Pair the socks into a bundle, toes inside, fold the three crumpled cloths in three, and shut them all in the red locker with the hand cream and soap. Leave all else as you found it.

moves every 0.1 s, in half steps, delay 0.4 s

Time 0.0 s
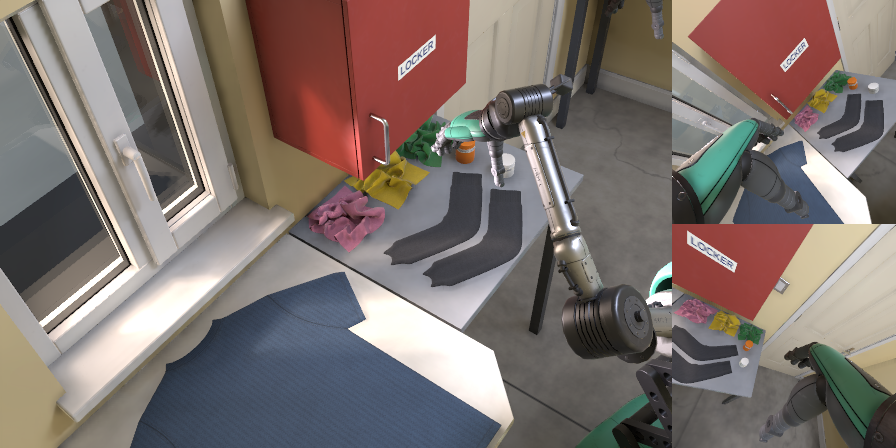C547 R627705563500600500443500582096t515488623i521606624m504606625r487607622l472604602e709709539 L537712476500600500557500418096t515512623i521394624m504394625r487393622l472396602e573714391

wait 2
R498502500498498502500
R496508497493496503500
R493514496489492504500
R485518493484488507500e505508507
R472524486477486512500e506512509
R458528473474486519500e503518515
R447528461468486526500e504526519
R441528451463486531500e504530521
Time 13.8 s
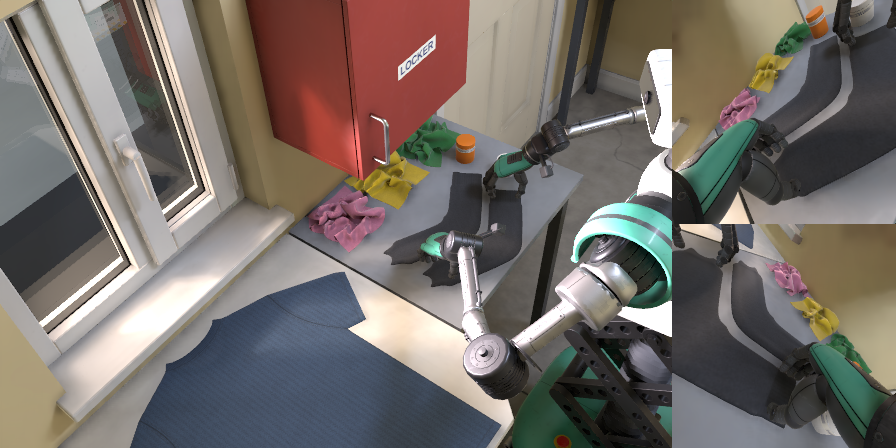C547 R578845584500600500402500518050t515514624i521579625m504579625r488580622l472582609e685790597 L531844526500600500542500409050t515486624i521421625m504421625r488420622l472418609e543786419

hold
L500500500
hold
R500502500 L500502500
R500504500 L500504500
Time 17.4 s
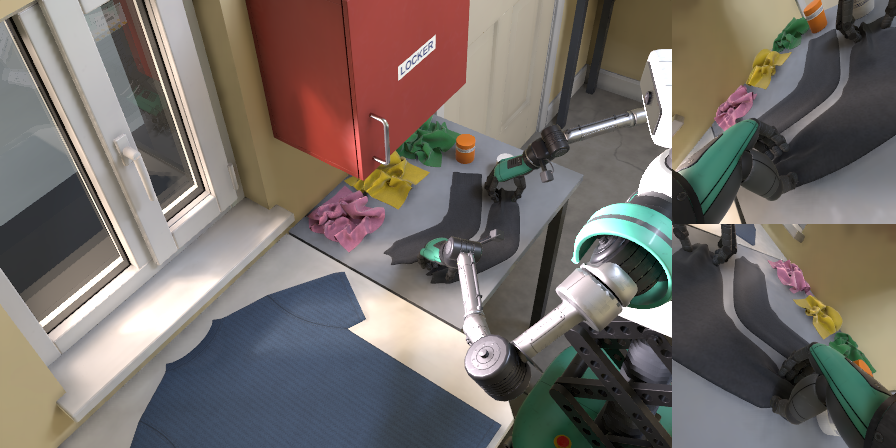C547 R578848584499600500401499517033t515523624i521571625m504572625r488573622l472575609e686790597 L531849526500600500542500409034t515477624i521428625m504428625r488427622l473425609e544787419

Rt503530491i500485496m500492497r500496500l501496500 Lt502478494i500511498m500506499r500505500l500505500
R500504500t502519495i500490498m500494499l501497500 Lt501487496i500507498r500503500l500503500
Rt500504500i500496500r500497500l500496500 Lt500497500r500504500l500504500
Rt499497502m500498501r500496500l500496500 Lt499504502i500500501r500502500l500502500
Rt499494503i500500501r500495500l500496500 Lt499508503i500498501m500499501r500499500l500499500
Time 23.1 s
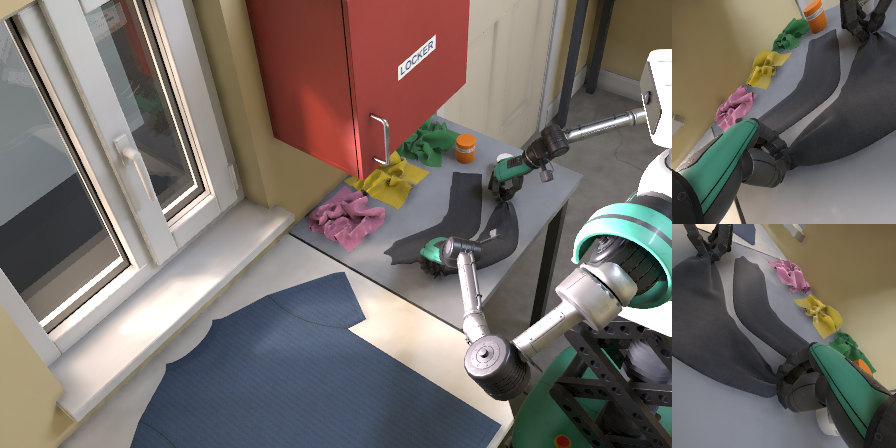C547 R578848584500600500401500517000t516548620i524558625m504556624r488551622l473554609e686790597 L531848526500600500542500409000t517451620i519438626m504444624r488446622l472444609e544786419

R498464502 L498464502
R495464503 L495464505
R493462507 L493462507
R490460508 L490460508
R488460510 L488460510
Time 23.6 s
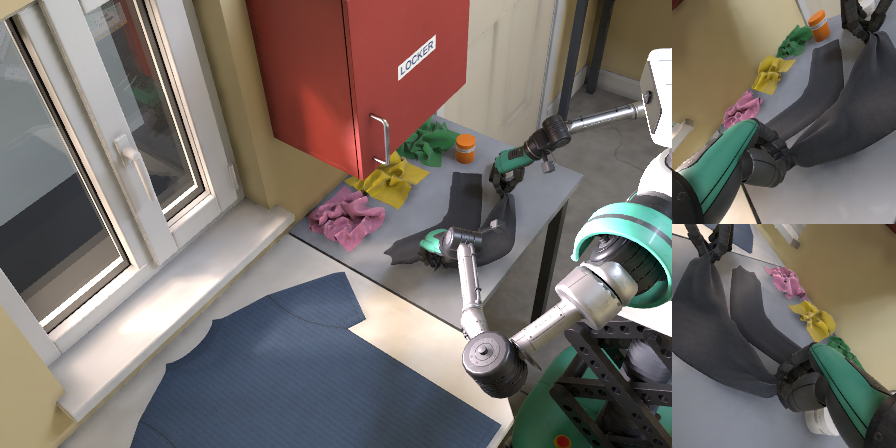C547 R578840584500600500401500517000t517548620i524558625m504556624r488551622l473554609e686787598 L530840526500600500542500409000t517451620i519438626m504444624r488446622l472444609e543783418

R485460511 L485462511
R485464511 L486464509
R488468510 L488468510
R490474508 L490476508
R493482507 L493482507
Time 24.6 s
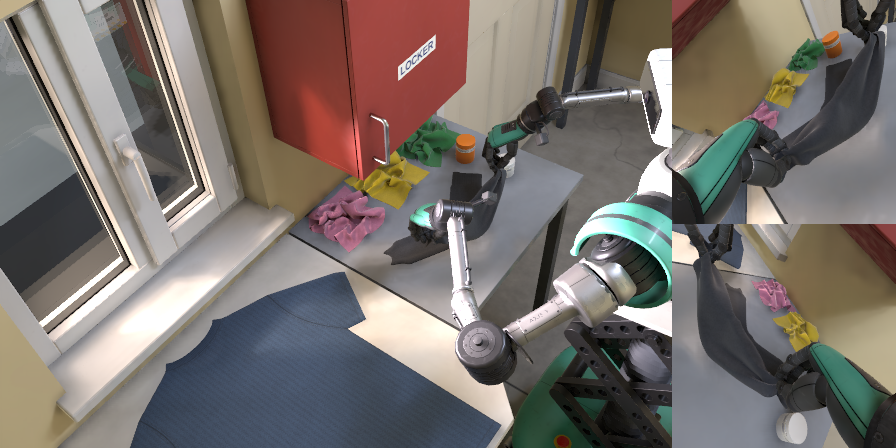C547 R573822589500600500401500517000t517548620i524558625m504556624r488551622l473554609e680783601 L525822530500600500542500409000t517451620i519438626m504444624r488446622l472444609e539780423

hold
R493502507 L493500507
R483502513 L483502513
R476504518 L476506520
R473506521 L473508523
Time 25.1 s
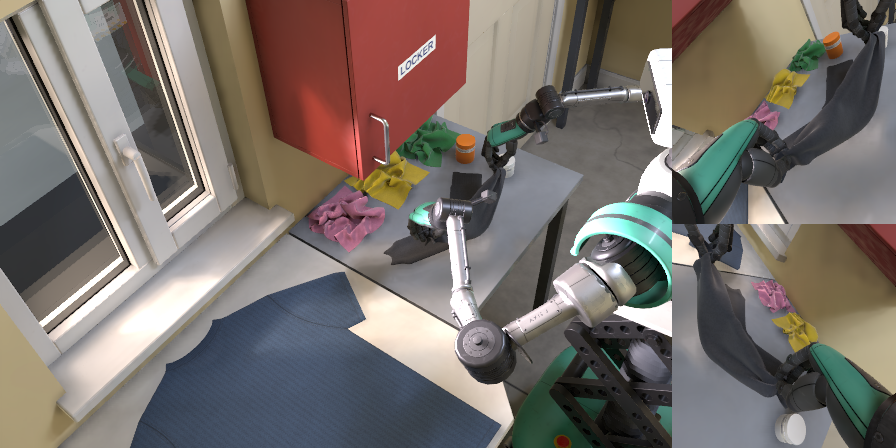C547 R573821589500600500401500517000t517548620i524558625m504556624r488551622l473554609e680783601 L525821530500600500542500409000t517451620i519438626m504444624r488446622l472444609e539780423

R473512523 L471512523
R473518523 L473518521
R473524521 L473524521
R473530521 L473530521
R474534519 L476534520
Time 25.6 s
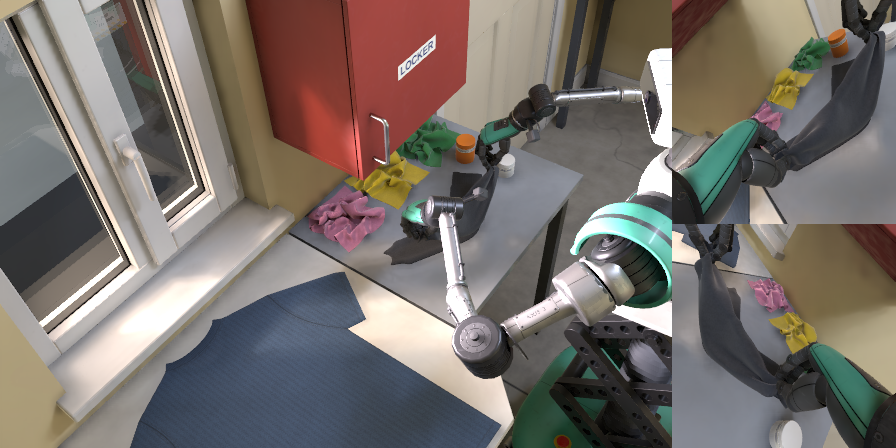C547 R568822593500600500401500517000t517548620i524558625m504556624r488551622l473554609e676784601 L520823534500600500542500409000t517451620i519438626m504444624r488446622l472444609e538782428

R478536518 L476534518
R480536516 L478534516
R483536515 L483536515
R485536511 L485538511
R488538508e489506496 L488538510e500508512
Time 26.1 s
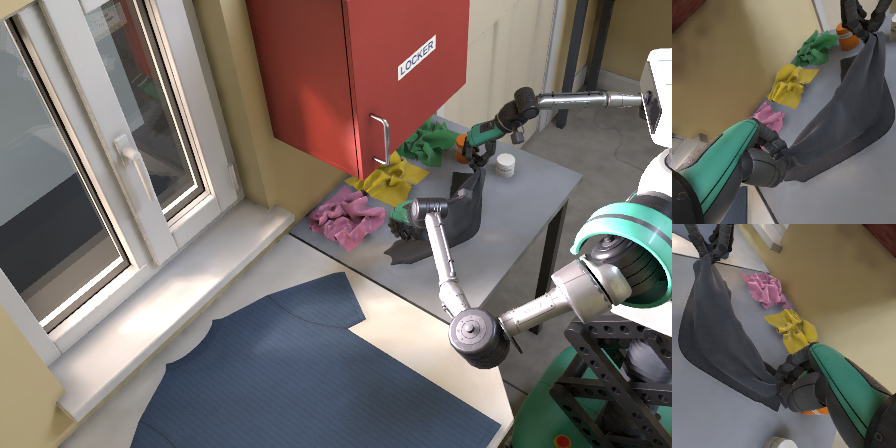C547 R561830599500600500401500517000t517548620i524558625m504556624r488551622l473554609e670787600 L513830540501600500542500409000t517451620i519438626m504444624r488446622l472444609e538785434

R490538508 L490540508
R493536507 L491536506
R495530505 L495530505
R497522504 L497522504
R498512502
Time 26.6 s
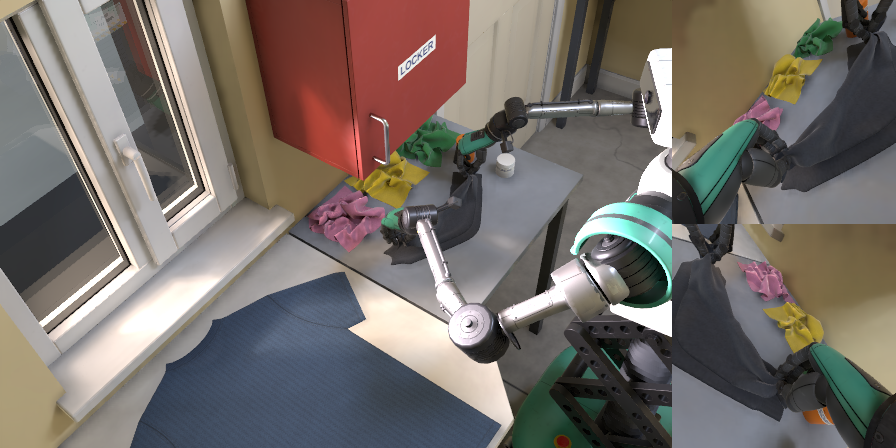C547 R557840602500600500401500517000t517548620i524558625m504556624r488551622l473554609e665790598 L509840544501600500542500409000t517451620i519438626m504444624r488446622l472444609e539789439

hold
L500500498
hold
hold
hold
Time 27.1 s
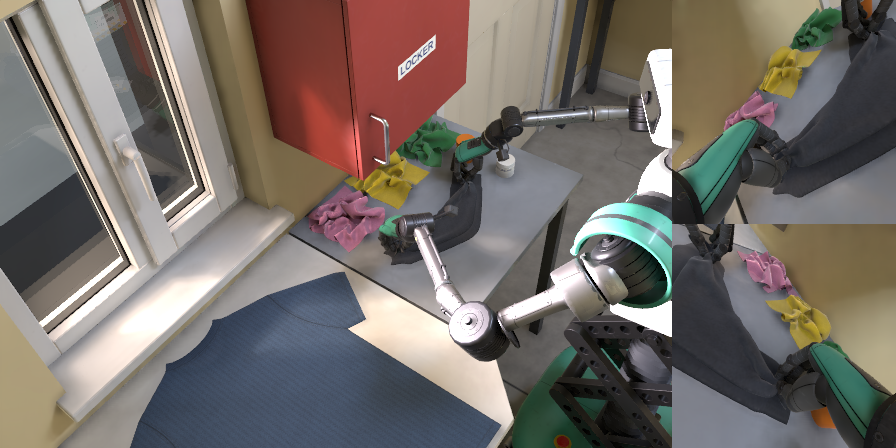C547 R555847604500600500401500517000t517548620i524558625m504556624r488551622l473554609e663792596 L507847545500600500542500409000t517451620i519438626m504444624r488446622l472444609e539791442

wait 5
R503500496 L502500498
R505500495 L505500497
R507500495 L505500495
R507502495 L507500495
R507502497 L507502495
R505502497t504529482 L505502497
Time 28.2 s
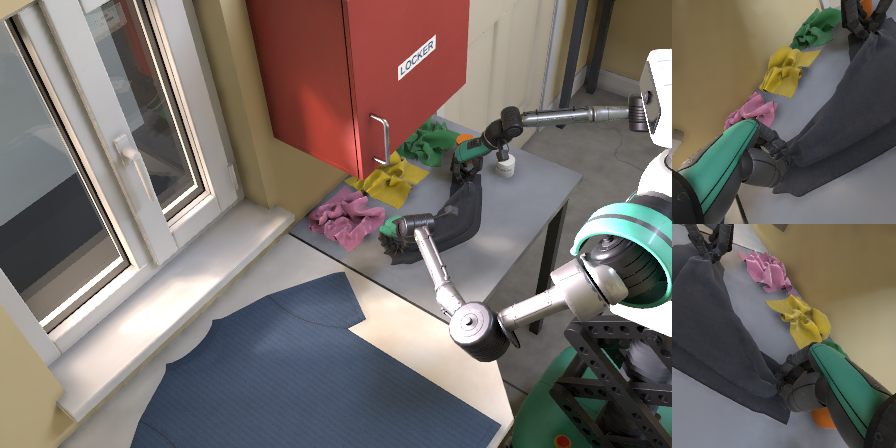C547 R555847603500600500401500517000t517548620i524558625m504556624r488551622l473554609e664792596 L507847545500600500542500409000t517451620i519438626m504444624r488446622l472444609e539791441

Rt502521489i496482493m501492497r500502500l500501500 L502502498t502480489i501522492m500507497r500499500
Rt500502500i497493498m500499500r500506500l499505500 Lt499500500i501510497m500501500r500495500l500496500
R500502500t499487504i497501500m500504501r500509500l499508500 L500502500t498514504i501503499m500497501r500493500l500494500
Rt499485504i497502500m500505501l500507500 L500502500t497516504i499501499m500496501
Rt499484503i498503499m500505500l500505500 Lt497516504m500496501
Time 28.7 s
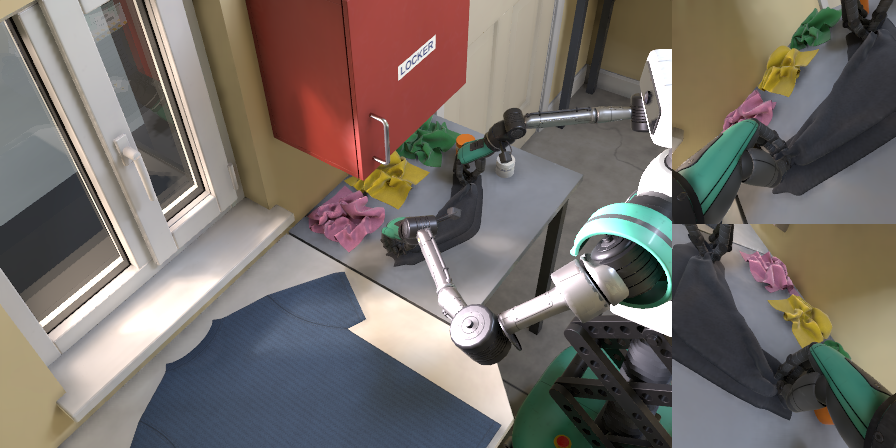C547 R557847602500600500401500517000t517548620i524558625m504556624r488551622l473554609e665792596 L509848544500600500542500409000t517451620i519438626m504444624r488446622l472444609e540791440

Rt499488502m500502501 Lt499509502m500498500
Rt499492501i499502500m500501500l500501500 Lt500505501
Rt499492500i499504500m500503500r500503500l500503500 Lt500506500i500497500m500497500r500497500l501497500
Ri500504501m500504500
Rt500494500i500505501m500505501r500504500l500503500 Lt500505500i500496501m500497500r500497500l500496500
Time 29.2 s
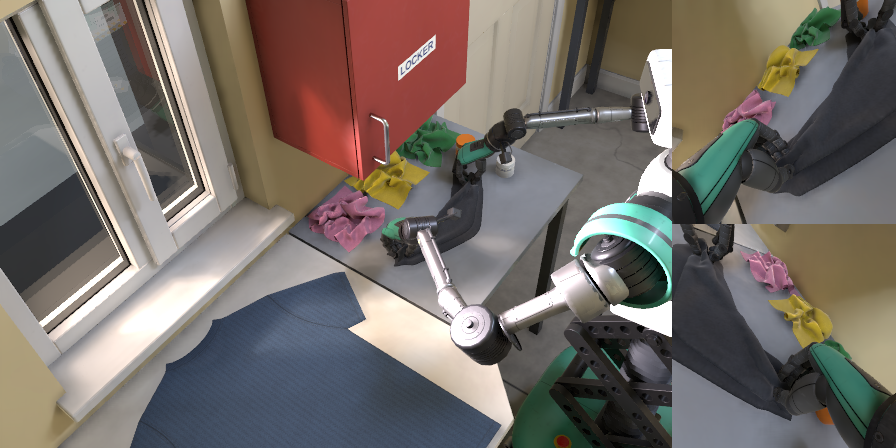C547 R557848602500600500401500517009t515535624i521559625m504560625r488560622l472562609e665792596 L509848544500600500542500409011t515466624i521440625m504440625r488439622l472438609e540791440

Rt500495500i501504501r500504500l500504500 Lt501505500i500494501m500496500r500496500l500496500
Rt500494500i501505500m500504500r500505500l500505500 Lt501505500i499494501m500496500r500496500l500496500
Rt500494500m500504500r500504500l500505500 Lt501506499i499492500m500495500r500495500l500495500
Rt501496500 Lt500501500i500493500
R500500502 Lt500498500l500498500
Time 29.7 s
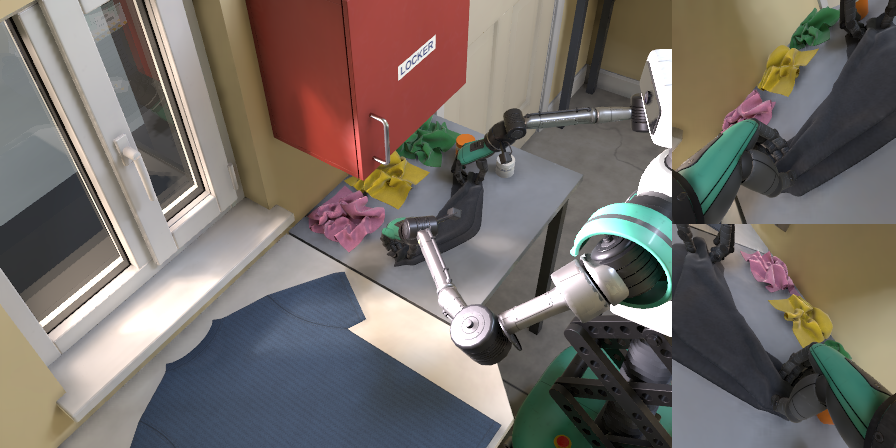C547 R557848602500600500401500517023t514526624i520564625m504564625r488564622l472565609e665792596 L509848544500600500542500409021t514473625i521437625m504437625r488436622l473435609e540791440

Rt501497500i500503500m500503500r500504500l500503500 Lt500499500i500494500m500497500r500497500l500497500
Rr500503500 L498500502i500496500
Rt500496500i500504500m500504500r500504500l500504500 Lt500503500i500495500m500496500r500496500l500496500
R498500500t500496500i500503500m500504500r500503500l500504500 Lt500504500i500496500m500496500r500496500l500496500
Rr500503500 Lt500503500
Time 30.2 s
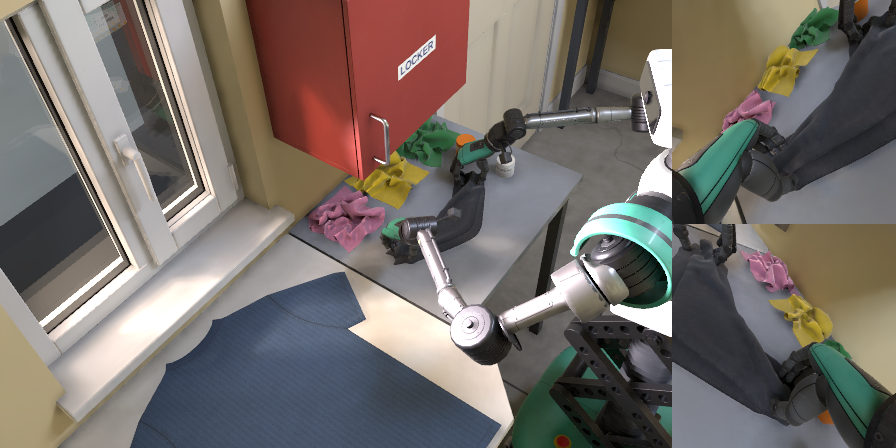C547 R557848602500600500401500517033t515521624i521569625m504568626r488569622l472571609e665792596 L509848544500600500542500409033t515478624i521428625m504431625r488431622l472429609e540791440

Li501498500
Rt500496500i500503500m500503500r500504500l501503500 Lt500503500i501496500m500497500r500497500l500497500
R500500502m500503500r500503500 L500500502
Rt500496500i500503500m500503500r500503500l500503500 Lt500504500m500497500r500497500l500497500
Rt500495500i500504500m500504500r500503500l500504500 Lt500504500i500496500m500496500r500496500l500496500
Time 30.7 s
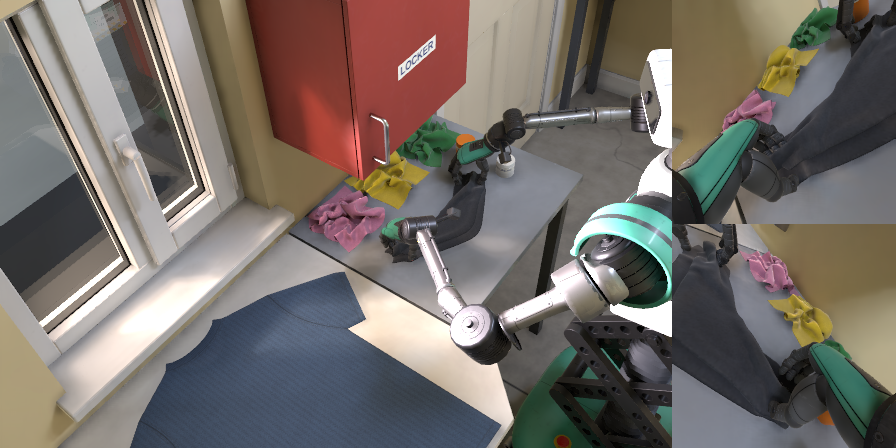C547 R556848602500600500401500517042t515517624i521574625m504574626r488574622l472577609e665792596 L509848544500600500542500409041t515480624i521423625m504426625r488425622l472424609e540791440

Rr500503500l500503500 L498500500r500497500
hold
Rt499497500i500503500m500503500r500503500l500502500 Lt500503500i500497500m500497500r500497500l500497500
R498500500t499496500i500503500m500503500r500503500l500503500 Lt500503500i499497500m500496500r500497500
Lt500503500
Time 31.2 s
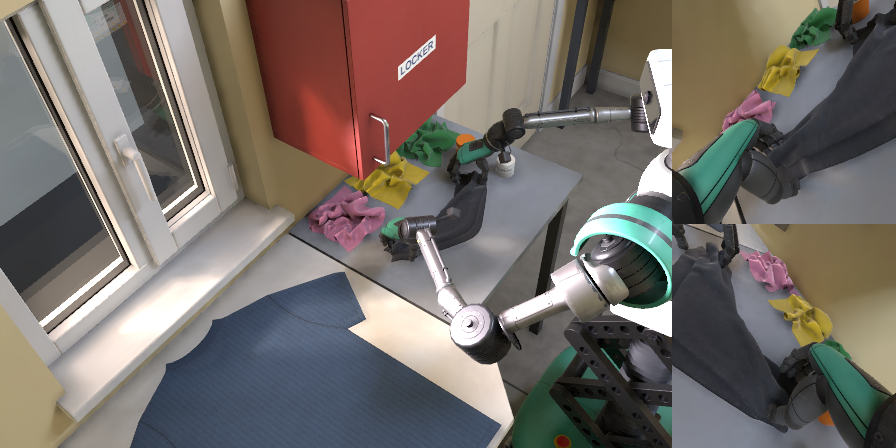C547 R556848603500600500401500517051t515512624i521578625m504578626r488579622l472581609e665792596 L508848544500600500542500409050t515485624i521419625m504421625r488421622l472419609e540791440

R500500502t500498500 Lm500499500
Rt500497500i500503500m500503500r500503500l500503500 Lt500503500i500497500m500498500r500497500l501497500
Rr500503500 L500500502t500503500i500497500
hold
Rt500499500
hold
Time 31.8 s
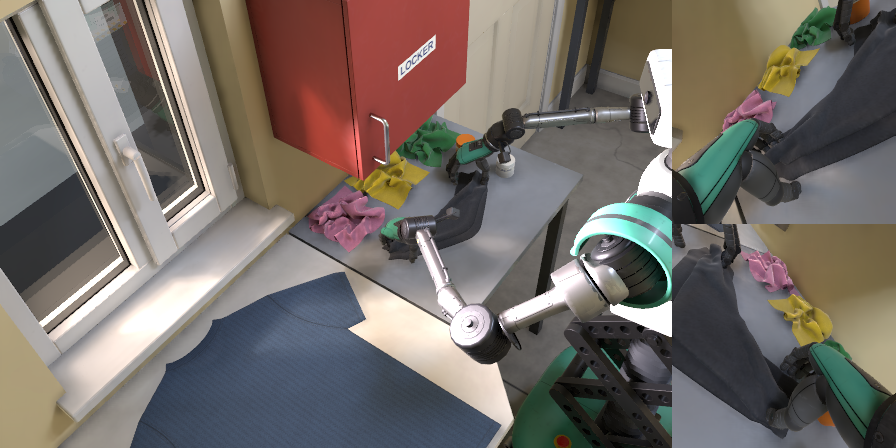C547 R556848603500600500401500517060t515508624i521582625m504582626r488583622l472585609e664792596 L508848544500600500542500409058t515489624i521415625m504417625r488417622l472415609e540791440

Rt500501500
Li501500500
hold
Rt500501500 Li500501500
R500498500 Li500501500
R500486498t500502501 L500494500
R502472498 L498488500i500501500
R503460496t500501500 L498486502i500501500
R505454495 L498488502t500499500r500501500l500502500
R507452493 L495492505i500502500m500501500l500501500
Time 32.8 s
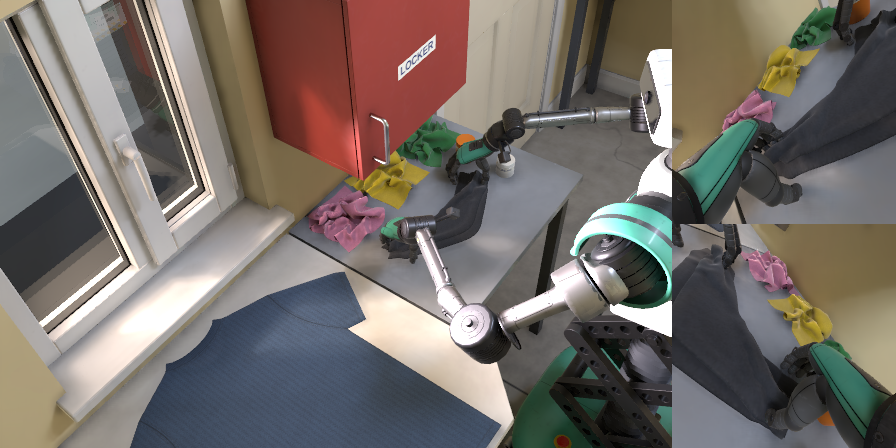C547 R556848603500600500401500517063t515507624i521585625m504585626r488585622l472588609e664792596 L508848544500600500542500409062t515492624i521413625m504415625r488415622l473412609e540791441

R509452494 L489496506t500498500i500503500m500502500r500502500l500502500
R515452497500502500500 L484500507t500494500i500503500r500505500l500505500
R523452498500504500500 L480500508t500498500r500502500l500501500
R538452504498508500500 L484500509t500494500i500503500m500501500r500505500l500505500
R548450506498510500500 L489500506t501487499i500508500m500504500r500499500l500499500
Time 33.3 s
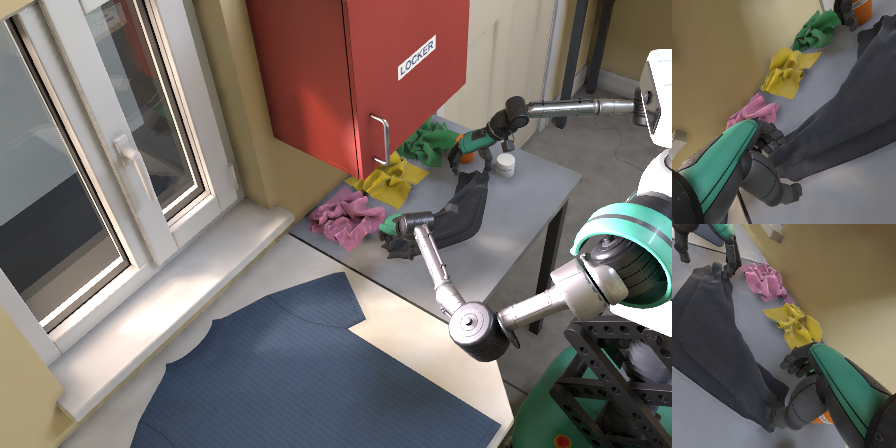C547 R557836602500600500401500517062t515508624i521585625m504585626r488586622l472588609e666789598 L507845545500600500542500409061t515491624i521415625m504416625r488415622l473414609e539791441

R555452509500510498500 L494502501t500498500i500502500m500501500r500499500
R559454512500510498500 L498506500t500504500i500499500m500501500r500498500
R559458512498512500500e555464509 L500512500
R554464513498512500500 L500514500i500498500
R545470511500508500500 L500510500
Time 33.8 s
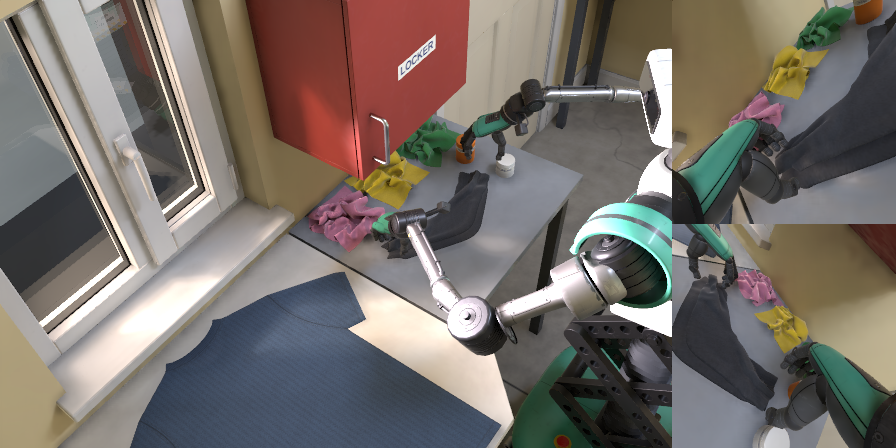C547 R567823602499600500403499523062t515508624i521585625m504585626r488586622l472588609e674785601 L503846547500600500542500409045t515481624i521422625m504419625r488419622l473418610e539791445

R533480507500506498500 L502508500
R518488504 L500504500
hold
hold
Li500499500
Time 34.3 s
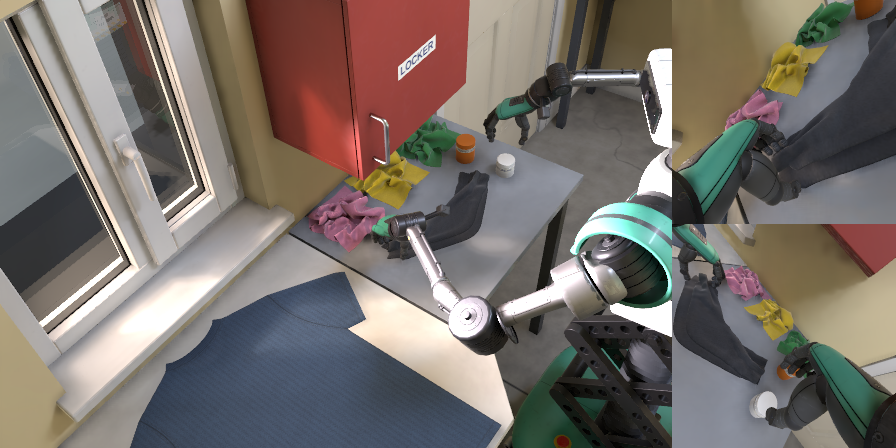C547 R581813605499600500405499532062t515508624i521585625m504585626r488586622l472588609e688776602 L503848547500600500542500409053t515487624i521419625m504419625r488418622l473416610e539791445

Lt500499500i500500501m500501501r500501500l500501500
hold
Lt500497500i500503500m500502500r500503500
L500504500t500493500i500504500r500507500l500506500
Lt501481497i500510498m500505499
Lt502471493i499516497m500508498r500505500l500506500
Lt502474493i499516497m500509498r500504500l500505500
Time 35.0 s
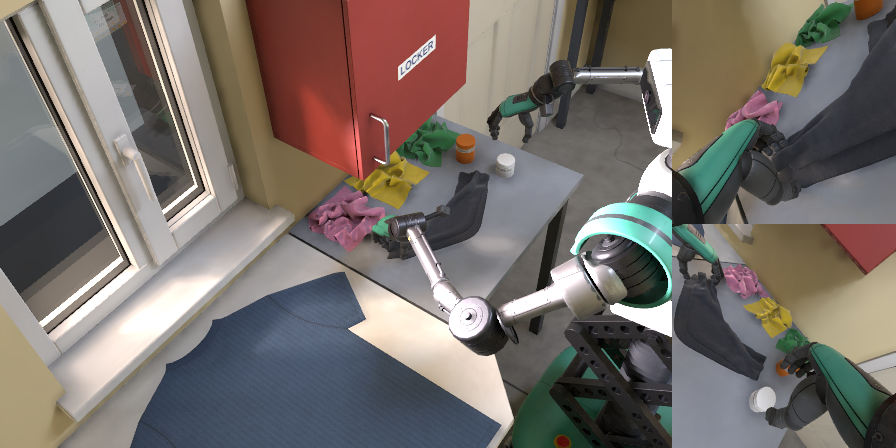C547 R582813605500600500406500533062t515508624i521585625m504585626r488586622l472588609e689775602 L503848547500600500542500409052t515487624i521420626m504419626r488419622l473417610e540791445

Lt501488497i500509499m500508499r500506500l500506500
Lt500500501i500503500r500506500l500506500
Lt499508503i500498501m500501501r500503500l500503500
Lt499515505i500494502m500497502r500498500l500498500
Lt499518505i500491502m500496502r500496500l500496500
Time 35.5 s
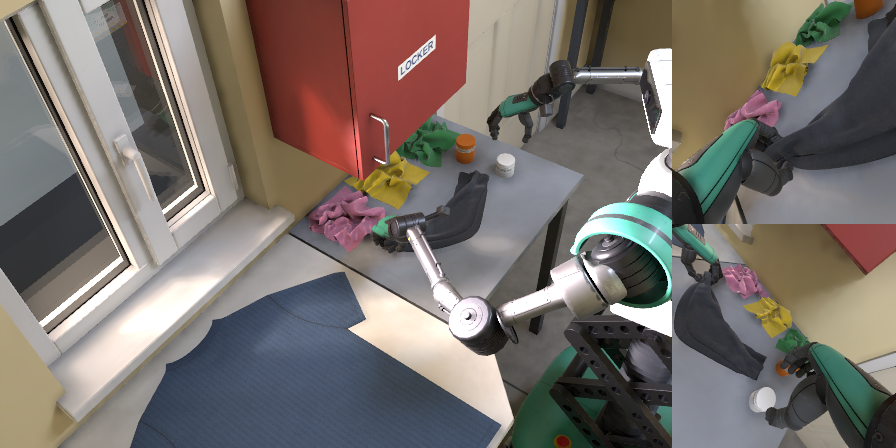C547 R582813605500600500406500533062t515508624i521585625m504585626r488586622l472588609e689775602 L503849547500600500542500409010t517458618i520436623m504429623r488427622l473425610e540792445

Lt499515503i501491502r500496500l500496500
Lt499508501i501492501m500496501
hold
Lt500501500i500495501
Lt500498500i500501500m500501500r500503500l500501500
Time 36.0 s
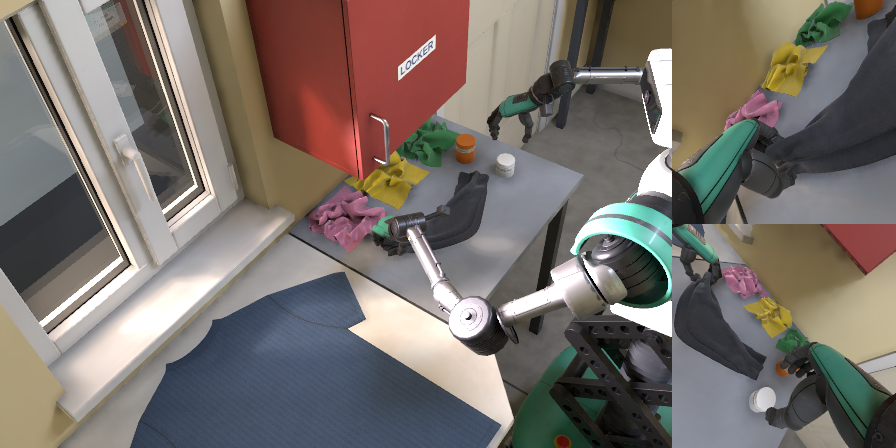C547 R582813605500600500406500533062t515508624i521585625m504585626r488586622l472588609e689775602 L503849547500600500542500409028t516474624i521432625m504430625r488428622l473426610e540792445

Lt501491499i500504500r500506500l500506500
Lt501483496i500509498m500504499
Lt502477493i499513497m500506498
Lt502479493i499512497m500507498r500503500l500503500
Lt502485495i499509498m500506499
Lt501487495i500509497m500506499r500504500l500503500
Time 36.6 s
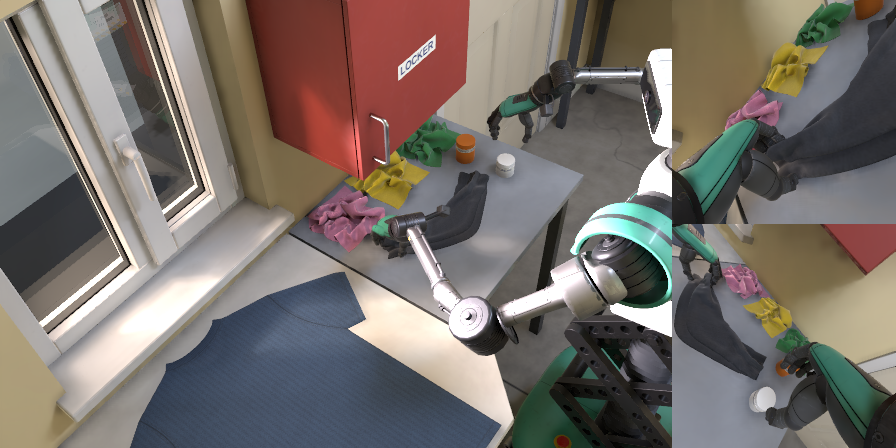C547 R582813605500600500406500533062t515508624i521585625m504585626r488586622l472588609e689775602 L503849547500600500542500409033t515476624i521428625m504428625r488429622l472427610e540792445

Lt502485494i500512497m500506499l500503500
Lt502482491i500514495m500507498r500504500l500504500
Lt503479489i499517495m501507498r500503500l500504500
Lt503476487i499518494m501508498r500503500
Lt503474485i499520492m501509497r500502500l500502500
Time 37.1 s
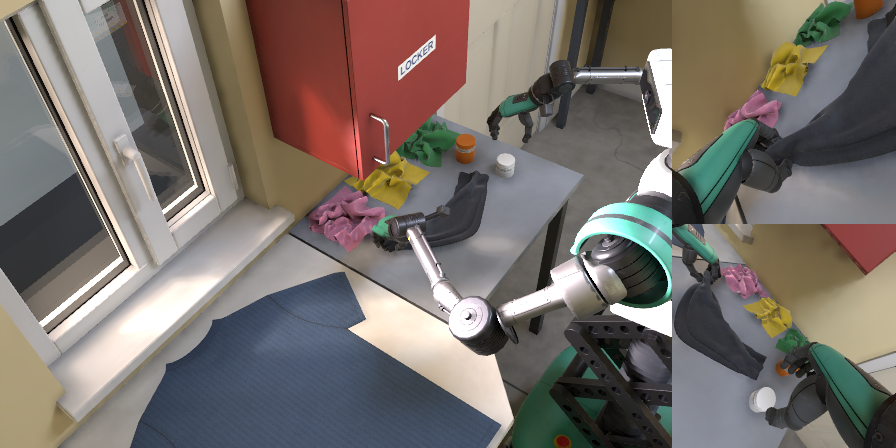C547 R582813605500600500406500533062t515508624i521585625m504585626r488586622l472588609e689775602 L503849547500600500542500409004t517456619i520437624m504436623r488435622l472433610e540792445

Lt504473484i500521492m500509497r500503500l500502500
Lt504472483i500522491m500510496l500503500
Lr500502500
Lt503471483i498523491r500502500
Lm500510496l500501500
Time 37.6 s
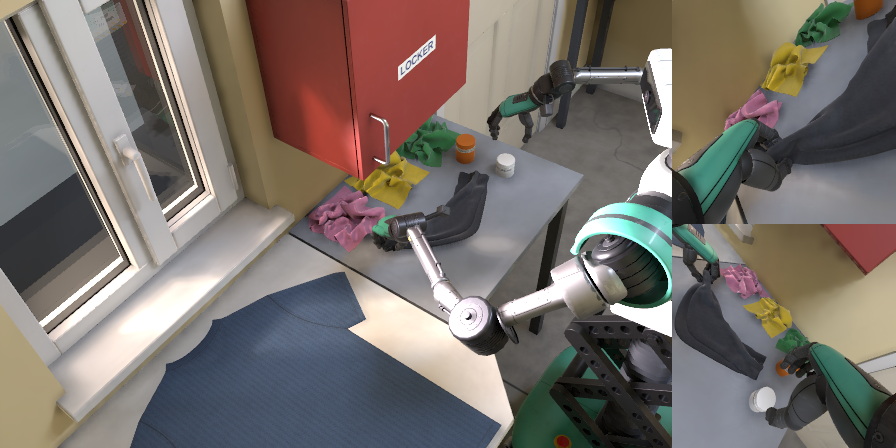C547 R582813605500600500406500533062t515508624i521585625m504585626r488586622l472588609e689775602 L503849547500600500542500409001t517455620i520438624m504439624r488440622l472438610e540792445

hold
Lt505471482i503525490m501511496r500501500l500501500
Lr500501500l500501500
hold
Lt504470482r500501500l500501500
L502502498
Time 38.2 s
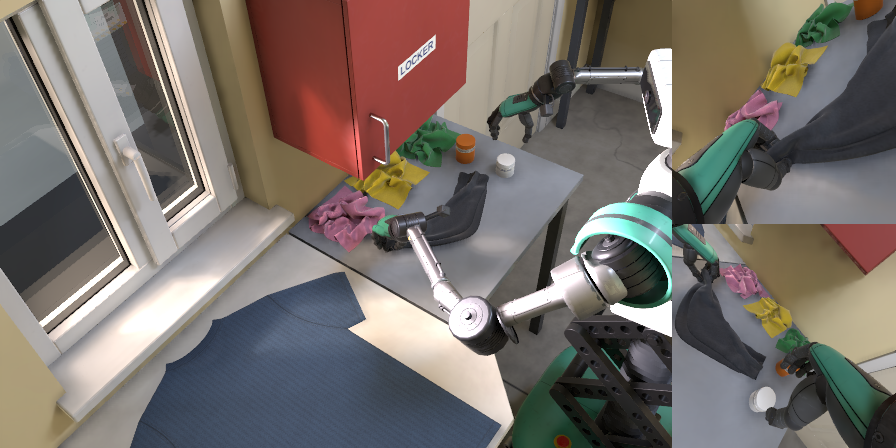C547 R582813605500600500406500533062t515508624i521585625m504585626r488586622l472588609e689775602 L503849547500600500542500409000t515454620i516437625m503441624r488443622l472441610e540792445

L504494501498500502500i500526490r500501500l501501500
L507482504497500504500m500511495
L511470506499500506500r500501500l500501500
L513462507496498507500t503471482i494526489m500511496r500502500l500502500
L515460507496498507500m501511495
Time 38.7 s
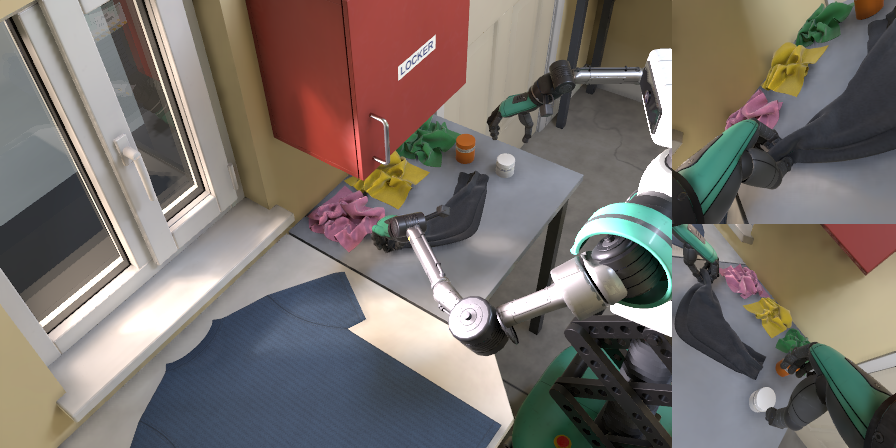C547 R582813605500600500406500533062t515508624i521585625m504585626r488586622l472588609e689775602 L503848547500600500542500409000t518454621i520437625m504441625r488445622l472443610e539791445

L517462507496500509500t504471482
L519466508494498511500t506471481i497527488m501511495r500501500l500501500
L522468511494498511500
L526470513493496513500m501512495
L529472516491496514500e493492523
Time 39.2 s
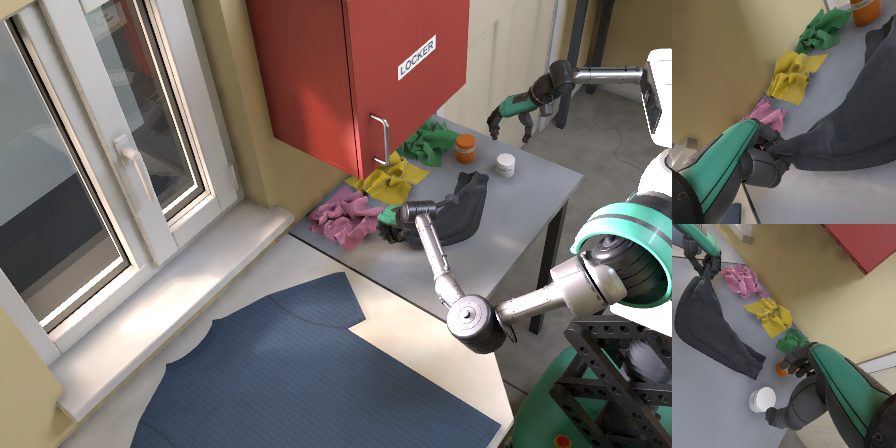C547 R582813605500600500406500533062t515508624i521585625m504585626r488586622l472588609e689775602 L506840548494600497543500410000t515452620i522438626m504443625r488447622l472445610e539790445

L531472517491496516500
L533474517491494516500t506470481r500501500
L535480519491494516500
L535486519489494516500l500501500
L536490522489494516500i497528488
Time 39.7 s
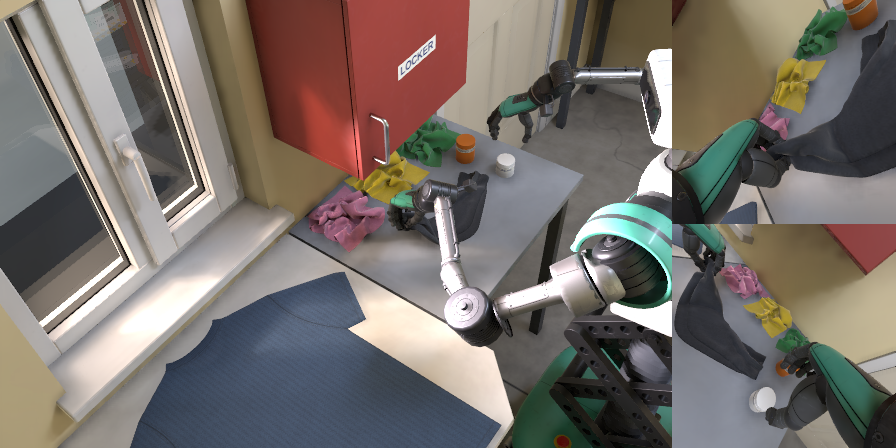C547 R582813605500600500406500533062t515508624i521585625m504585626r488586622l472588609e689775602 L512832552481598491546500411000t515452620i522438626m503443625r488447622l472445610e538788448

L540494524489494516500
L542496527489494516500m501513494
L542496527491492514500
L536498522494494511500t505469480r500501500
L527498516494496509500
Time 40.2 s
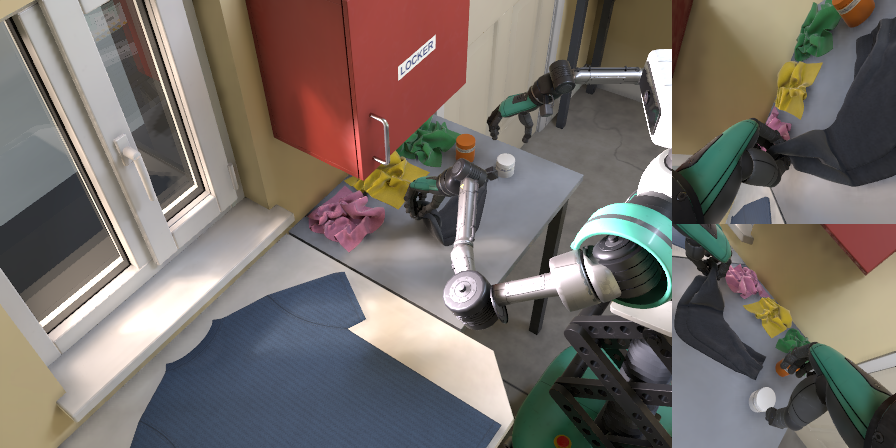C547 R582813605500600500406500533062t515508624i521585625m504585626r488586622l472588609e689775603 L521827556467593481551500414000t515452620i524439626m504442625r488448622l472446610e538788458

L514498509l500501500
hold
L500500500
hold
hold
